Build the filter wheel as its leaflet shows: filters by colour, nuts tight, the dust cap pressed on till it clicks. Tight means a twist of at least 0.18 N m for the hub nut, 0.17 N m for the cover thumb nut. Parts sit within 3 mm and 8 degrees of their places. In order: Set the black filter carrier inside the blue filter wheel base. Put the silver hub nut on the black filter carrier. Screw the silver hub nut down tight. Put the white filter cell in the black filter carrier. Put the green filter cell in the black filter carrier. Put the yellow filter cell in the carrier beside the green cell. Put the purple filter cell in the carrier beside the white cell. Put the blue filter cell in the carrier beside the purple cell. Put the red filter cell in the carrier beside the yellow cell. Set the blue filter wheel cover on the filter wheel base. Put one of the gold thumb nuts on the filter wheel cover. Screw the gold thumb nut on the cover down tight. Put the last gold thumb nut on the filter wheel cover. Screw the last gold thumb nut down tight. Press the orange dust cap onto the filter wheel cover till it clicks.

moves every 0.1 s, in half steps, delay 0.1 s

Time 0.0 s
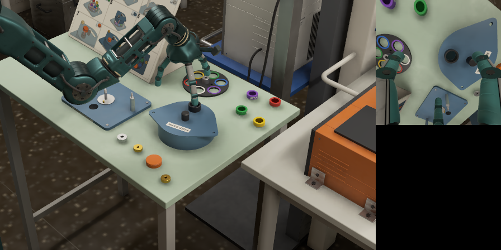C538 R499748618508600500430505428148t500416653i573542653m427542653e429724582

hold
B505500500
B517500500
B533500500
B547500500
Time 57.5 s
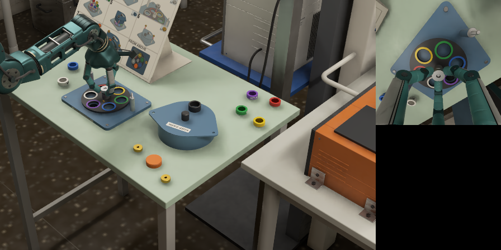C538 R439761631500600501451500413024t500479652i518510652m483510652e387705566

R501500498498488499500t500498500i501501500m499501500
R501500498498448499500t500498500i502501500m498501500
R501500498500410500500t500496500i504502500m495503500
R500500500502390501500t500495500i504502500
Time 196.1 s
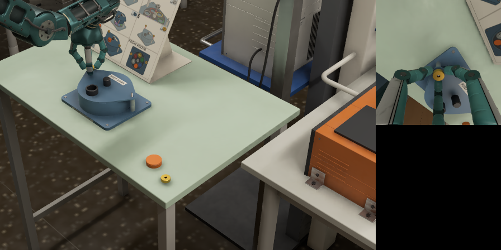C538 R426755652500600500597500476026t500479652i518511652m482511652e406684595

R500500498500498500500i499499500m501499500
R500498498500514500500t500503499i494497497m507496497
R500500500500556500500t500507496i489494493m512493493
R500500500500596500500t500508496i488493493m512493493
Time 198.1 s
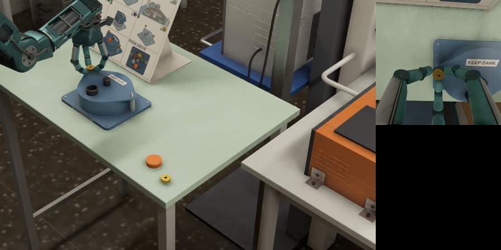C538 R426755651501600500550499414028t500477651i519511651m481511652e398696583

R502500500500384502500t500502501i499499501m503498500
R500498500500392502500i498499501m503498501
R498498500500430502500t500504501i497498501m503498501
Rt500504500i497498500m503498500
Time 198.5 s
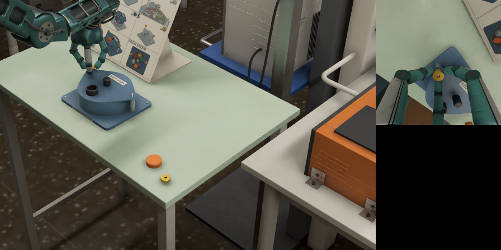C538 R426755652500600500597500475026t500479652i519511652m482510652e406685594

Rt500501499i498499499m503498499
R502498500498508500500t500504497i494496496m507496496
R502500500498548500500m507496496
R502500500500590498500t500506497i492495496m509495495
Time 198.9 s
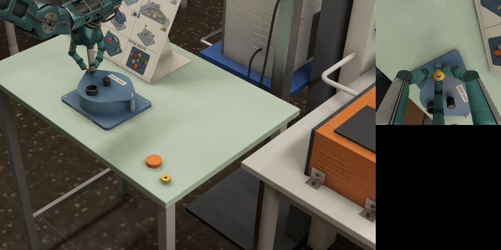C538 R426755652500600499597500474021t500481651i517510652m484509652e405686593

R500500500500612498500t500509496i490494495m513493493
R498498500500614500500t500512494i486492492m517490490
R498498500502616500500t500514493i483490490m519489488
R500500500502616498500t500515493i482490490m520488488
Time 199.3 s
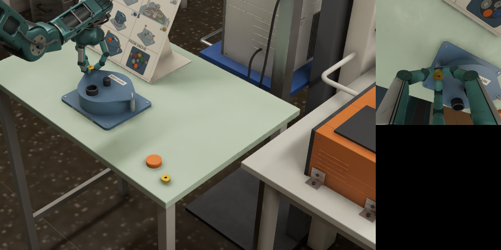C538 R426756651499600499550499413019t500482651i516509651m485509652e396698581

R500498500500614498500m519488488
R498498500500606498500t500512495i486492493m516490491
R500498502500570498500t500504498i495497497m506496497
R500498500500528500500t500499500i500500499m499500500
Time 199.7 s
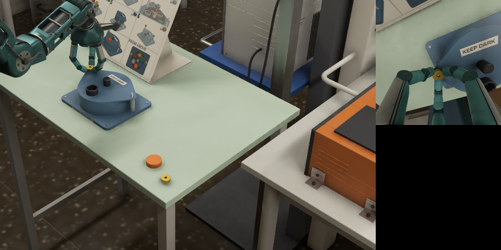C538 R426756652500600500475500403019t500482651i516509651m485509652e389702577

Rt500498500i501500500
R500500500500494500500t500498500i501501500m499501500
R498500500500460500500t500498500i502501500m499501500
R498500500500418500500t500497500i503502500m498501500
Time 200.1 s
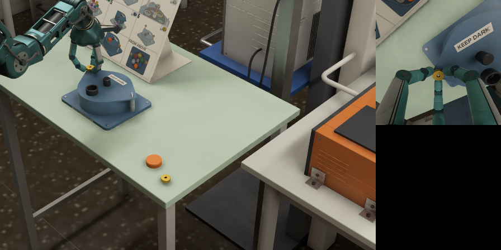C538 R426755652500600500474500404024t500480651i517510651m483510652e390702577

R500500500500394500500t500498500
R502500500500386502500m497502500
R502500500500384502500t500498501i502501501m497502500
R502500500502384502500t500499501m501499500
